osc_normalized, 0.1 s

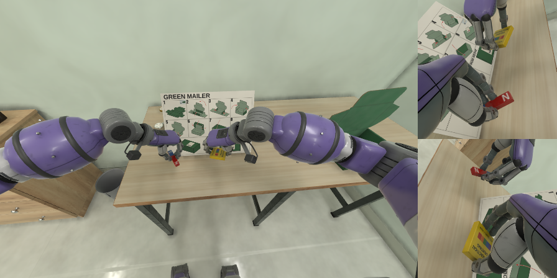R 411 -90 150, 25 -11 -96, 40 92 0, 51, tips 15 10 125, 24 78 125, 6 75 126, -10 43 56. L 412 78 149, 1 0 -100, -47 88 0, 11, tips 16 -32 124, 24 -57 126, 7 -58 125, -10 -43 56. Base. Camera 87 -11 571, 68 -9 -73, -14 -99 0

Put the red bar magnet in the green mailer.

[0.000, 0.000, 0.000, 0.000, 0.000, 0.000, 0.24, 0.000, 0.000, 0.000, 0.000, 0.000, 0.000, 0.000, 0.000, 0.000, 0.000, 0.000, 0.000, 0.000, 0.000, 0.000, 0.000, 0.000, 0.000, 1.00, 0.000, 0.000, 0.000, 0.000, 0.000, 0.000, 0.000, 0.000, 0.000, 0.000, 0.000, 0.000, -0.003, -0.102, 0.003]
